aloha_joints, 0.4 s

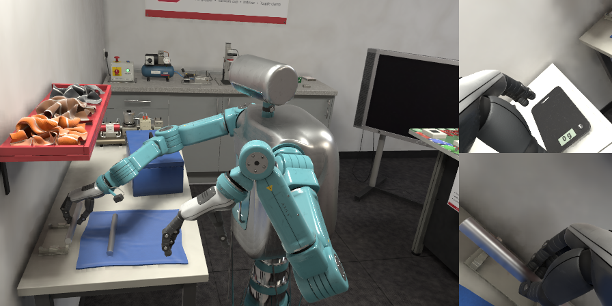R joints 79 11 -83 74 21 -67 74, 662 -23 72, 27 0 -96, 96 -1 27, 14, tips 15 35 124, 21 63 125, 4 64 125. L joints 13 67 48 125 82 -113 19, 341 454 287, 0 0 -100, -100 0 0, 96, tips 15 12 123, 21 -106 124, 4 -106 125. Torso joints 304. Base. Camera 441 1133 768, -21 -91 -37, -98 20 6
[0.227, 1.169, 0.833, 2.189, 1.426, -1.964, 0.331, 1.00, 0.015, 0.012, 0.123, 0.021, -0.106, 0.124, 0.004, -0.106, 0.125, 1.372, 0.189, -1.446, 1.285, 0.369, -1.173, 1.296, 0.14, 0.015, 0.035, 0.124, 0.021, 0.063, 0.125, 0.004, 0.064, 0.125, 0.304, 0.000, 0.000, 0.000]

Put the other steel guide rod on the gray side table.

[0.226, 1.168, 0.834, 2.191, 1.425, -1.965, 0.330, 1.00, 0.015, 0.012, 0.123, 0.021, -0.106, 0.124, 0.004, -0.106, 0.125, 1.351, 0.275, -1.441, 1.571, 0.414, -1.374, 1.351, 0.00, 0.019, 0.065, 0.110, 0.020, 0.041, 0.117, 0.004, 0.053, 0.120, 0.305, 0.000, 0.000, 0.000]
